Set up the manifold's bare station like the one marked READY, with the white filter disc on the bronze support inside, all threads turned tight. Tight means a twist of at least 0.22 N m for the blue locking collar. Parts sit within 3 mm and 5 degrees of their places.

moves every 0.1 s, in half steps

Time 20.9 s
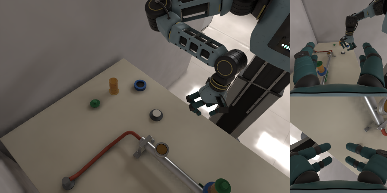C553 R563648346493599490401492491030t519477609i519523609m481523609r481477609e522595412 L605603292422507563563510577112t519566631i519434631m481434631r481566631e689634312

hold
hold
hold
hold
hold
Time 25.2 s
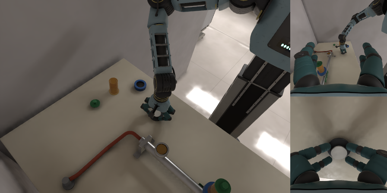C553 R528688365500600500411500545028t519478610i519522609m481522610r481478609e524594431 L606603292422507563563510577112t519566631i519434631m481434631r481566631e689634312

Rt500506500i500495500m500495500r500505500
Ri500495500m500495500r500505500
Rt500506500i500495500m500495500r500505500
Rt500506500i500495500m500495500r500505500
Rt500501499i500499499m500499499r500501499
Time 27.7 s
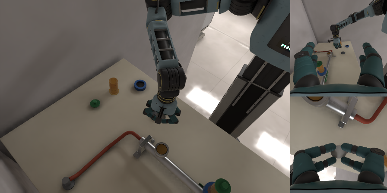C553 R527659342501600500405501530010t519487608i519513608m481513609r481487609e521592418 L606603292422507563563510577112t519566631i519434631m481434631r481566631e689634312

R502412362500476500500
R502434373500476500500
R503462389499476502500
R503500422499480502500
R502528453499486502500
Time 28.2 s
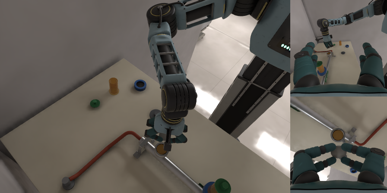C553 R528647318501600501401501514010t519487608i519513608m481513609r481487609e523593395 L606603292422507563563510577112t519566631i519434631m481434631r481566631e689634312

R501536478
R501532494
R500518500497498501500
hold
hold
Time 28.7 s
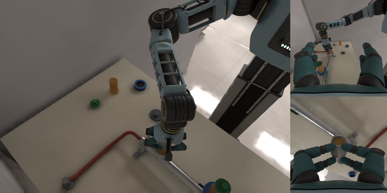C553 R527652316501600500401501511010t519487608i519513608m481513609r481487609e524595392 L606603292422507563563510577112t519566631i519434631m481434631r481566631e689634313

hold
hold
R502502501
R502506501
R502520501
R502532501
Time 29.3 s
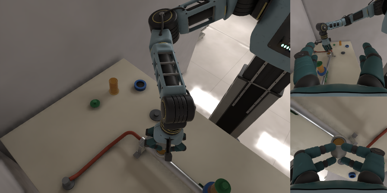C553 R527654315501600500401501511010t519487608i519513608m481513609r481487609e524596392 L606603292422507563563510577112t519566631i519434631m481434631r481566631e689634312

R501544503
R501546503
R501536503
R501524503
hold
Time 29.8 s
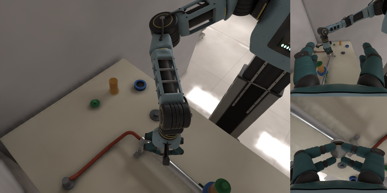C553 R527661315501600500401501511010t519487608i519513608m481513609r481487609e526598392 L606603292422507563563510577112t519566631i519434631m481434631r481566631e689634312

R502504501
hold
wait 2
R501500503
R503504503
R503506503
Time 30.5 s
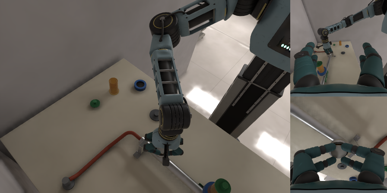C553 R527662315501600500401501511010t519487608i519513608m481513609r481487609e526598392 L606603292422507563563510577112t519566631i519434631m481434631r481566631e689634312

R504508502
R502508501
R502510501
R502498501
hold
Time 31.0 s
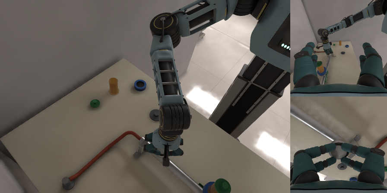C553 R528663315500600500401500511010t519487608i519513608m481513608r481487608e526599392 L606603292422507563563510577112t519566631i519434631m481434631r481566631e689634312

hold
hold
R501498503
hold
Rt500502499r500504498
Rt500498502i500501502m500501501r500500501
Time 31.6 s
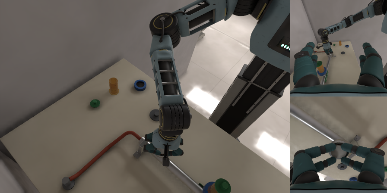C553 R528663315501600500401501511010t519487608i519513608m481513609r481487609e526599392 L606603292422507563563510577112t519566631i519434631m481434631r481566631e689634312

Rt500487508i500512508m500512508r500488508
Rt500479510i500520509m500520509r500480509
Rt500479508i500522509m500523509r500477509
Rt500480507i500524508m500525508r500476508
Rt500492503i500513504m500526508r500487504
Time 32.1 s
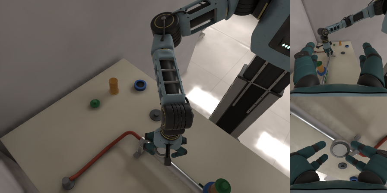C553 R528662315500600500401500511059t519462620i519537620m481529617r481462620e526598391 L607603292422507563563510577112t519566631i519434631m481434631r481566631e689634312

Rt500497501i500505501m500527507r500496501
Rt500501500i500499500m500507502
Rm500497499
Rm500495498r500501500
R504492502m500496499
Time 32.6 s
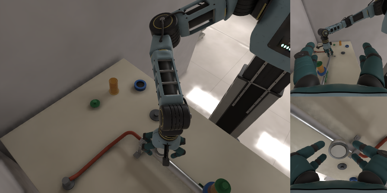C553 R528663316500600500401500511060t519462620i519539620m481540620r481461620e526599392 L606603292422507563563510577112t519566631i519434631m481434631r481566631e689634313

R502488501m500497499
R497468505498506504500
R493442515497512505500
R482414540495522511500
R468394569491532514500
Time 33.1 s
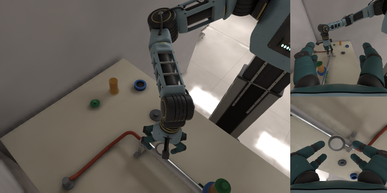C553 R526654318497600498402497518060t519462620i519538620m481538620r481462620e524596395 L606603292422507563563510577112t519566631i519434631m481434631r481566631e689634312

R451398601488540516500
R436410625487544518500
R425436644487544518500
R420458655485544517500
R417480660484542517500
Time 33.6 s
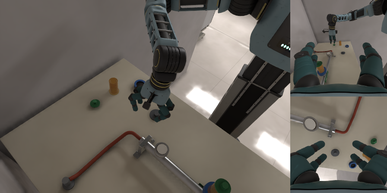C553 R512640342483598490411489545060t519462620i519538620m481538620r481462620e520586421 L606603292422507563563510577112t519566631i519434631m481434631r481566631e689634312

R418496663484542517500
R418510663483540514500
R417522660483540514500
R416532657481540513500
R417540656478542514500e571428586
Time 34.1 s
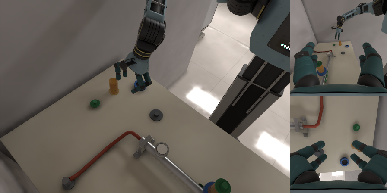C553 R495643373471594484428489569060t519462620i519538620m481538620r481462620e530570450 L606603292422507563563510577112t519566631i519434631m481434631r481566631e689634312

R418550649475542515500e564444567
R419560641473544516500
R432568614472540513500
R447572581475534511500
R466560546481524507500
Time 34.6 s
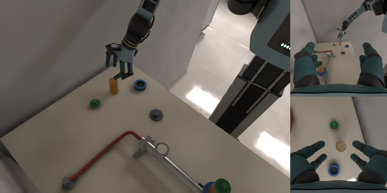C553 R480655396458588478450498586060t519462620i519538620m481538620r481462620e539563459 L606603292422507563563510577112t519566631i519434631m481434631r481566631e689634312

R481544522
hold
R500510500499502502500
hold
hold
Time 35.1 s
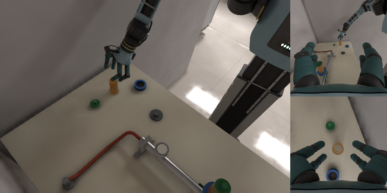C553 R478660397456587477453500588060t519462620i519538620m481538620r481462620e538564459 L606603292422507563563510577112t519566631i519434631m481434631r481566631e689634312

hold
R502498501
hold
Rt500499501i500500501m500501501r500500501
Rt500494505i500506505m500506505r500494505
Rt500484510i500516510m500516510r500484510
Rt500477509i500519510m500519510r500481510
Rt500481505i500517507m500517507r500483507
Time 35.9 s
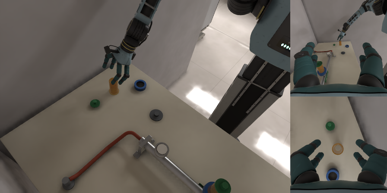C553 R478660397456587477454500589089t519446630i519552629m481551629r481448629e538565459 L606603292422507563563510577112t519566631i519434631m481434631r481566631e689634312

Ri500515502m500515502r500486502
Rt500495500i500509500
Rm500505500r500495500
hold
R502500501t500511500i500490500m500489500r500511500
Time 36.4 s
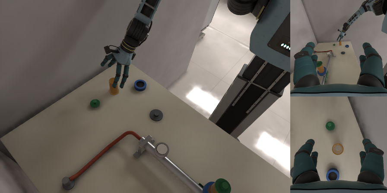C553 R478660397456587477454500589112t519434631i519565631m481566631r481434631e538565459 L606603292422507563563510577112t519566631i519434631m481434631r481566631e689634312

R501502498t500513500i500487500m500487500r500512500
R499512497t500512500i500488500m500488500r500511500
R496526494t500512500i500489500m500489500r500510500
R493542490t500512500i500489500m500488500r500511500
R491550487499500502500t500512500i500489500m500488500r500511500
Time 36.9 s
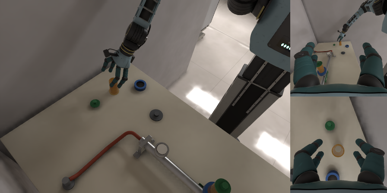C553 R477664396456587477454500589075t519456631i519547631m481547631r481452632e536567457 L606603292422507563563510577112t519566631i519434631m481434631r481566631e689634312

R490550489t500512500i500489500m500489500r500510500
R493538492t500505500i500489500m500489500r500511500
R497522497t500505500i500495500m500495500r500510500
Rt500504500i500495500m500495500r500504500
R502502501i500496500m500496500r500504500
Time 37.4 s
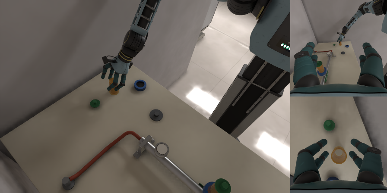C553 R476671395455586477454500589054t519466631i519536631m481536631r481464632e533571454 L606603292422507563563510577112t519566631i519434631m481434631r481566631e689634312

Rt500505500i500491499m500491499r500508499
Rt500501500i500498500m500498500r500502500
hold
Rr500498500
Rt500499500i500501500
hold
R504498500
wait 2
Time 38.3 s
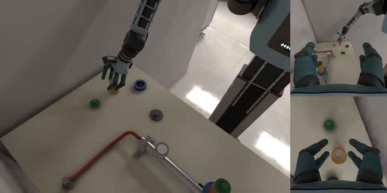C553 R476671394455586477454500589050t519467631i519533631m481533631r481467631e533571453 L606603292422507563563510577112t519566631i519434631m481434631r481566631e689634312

hold
Rm500489500r500511500
Rm500490501r500510501
Rm500490500r500510500
Rm500490500r500510500
Rm500489499r500511499
hold
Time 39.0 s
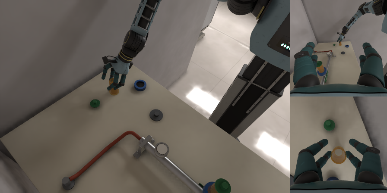C553 R476671395455586477454500589050t519467631i519533631m481525633r481475633e533571453 L606603292422507563563510577112t519566631i519434631m481434631r481566631e689634312

Rm500489498
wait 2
R503494499
R503486499
R509466491500494500500
R518446480501488498500
R540432452503480497500
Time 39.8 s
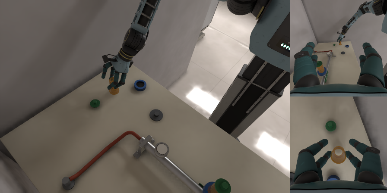C553 R476667393456586476452500588050t519467631i519533631m481524633r481474633e534569455 L606603292422507563563510577112t519566631i519434631m481434631r481566631e689634312

R561426425504474495500
R580428398504470495500
R592432382502468496500
R598436374502466496500
R603438372502466496500
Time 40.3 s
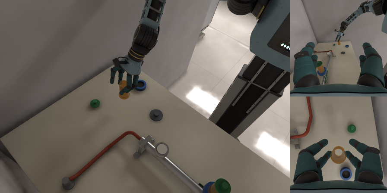C553 R491654375463588470436499577050t519467631i519533631m481524633r481474633e534568454 L606603292422507563563510577112t519566631i519434631m481434631r481566631e689634312

R605440372502466496500
R607440373501464498500
R607440373499464497500
R607440373498462499500
R608438376498458499500
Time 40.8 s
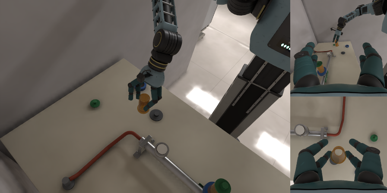C553 R511642350472589464420500560050t519467631i519533631m481524633r481474633e527575444 L606603292422507563563510577112t519566631i519434631m481434631r481566631e689634312

R605440379496454500500e462544410
R595450390495450502500e469534415
R578464404492446503500e477522426
R553490423492452503500e486520440
R527516442492462503500
